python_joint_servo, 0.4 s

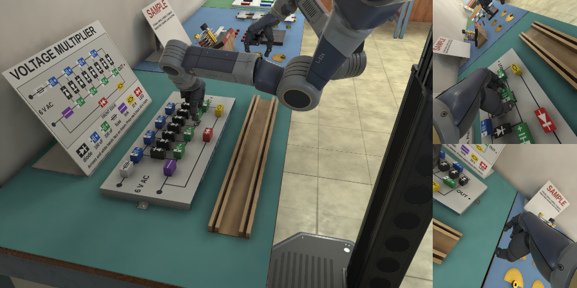R joints -3 2 58 113 29 -90 -49, 343 -400 135, 0 1 -100, 100 0 0, 29, tips 15 16 124, 15 77 125, 7 44 74, -10 40 66, -21 39 59. L joints -46 36 42 61 14 -83 -83, 469 -75 59, 0 0 -100, 0 100 0, 19, tips 15 -23 124, 15 -68 125, 6 -45 63, -10 -43 56, -22 -42 51. Torso joints 667. Base. Camera 199 811 583, 19 -80 -57, -97 -23 0
right.servo_j([-0.051, 0.028, 1.016, 1.964, 0.499, -1.578, -0.858])
right.gripper.move(0.029)
right.move_thumb(0.015, 0.016, 0.124)
right.move_index(0.015, 0.077, 0.125)
right.move_middle(0.007, 0.044, 0.074)
right.move_ring(-0.010, 0.040, 0.066)
right.move_little(-0.021, 0.039, 0.059)
left.servo_j([-0.798, 0.625, 0.737, 1.061, 0.237, -1.450, -1.444])
left.gripper.move(0.019)
left.move_thumb(0.015, -0.023, 0.124)
left.move_index(0.015, -0.068, 0.125)
left.move_middle(0.006, -0.045, 0.063)
left.move_ring(-0.010, -0.043, 0.056)
left.move_little(-0.022, -0.042, 0.051)
torso.move(0.667)
base.move(0.000, 0.000, 0.000)

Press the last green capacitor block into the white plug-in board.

right.move_index(0.015, 0.078, 0.125)
right.move_middle(0.007, 0.044, 0.073)
right.move_little(-0.021, 0.039, 0.060)
left.servo_j([-0.799, 0.618, 0.738, 1.043, 0.240, -1.424, -1.446])
left.gripper.move(0.004)
left.move_thumb(0.016, -0.038, 0.121)
left.move_index(0.017, -0.054, 0.122)
left.move_ring(-0.010, -0.042, 0.056)
left.move_little(-0.021, -0.042, 0.050)
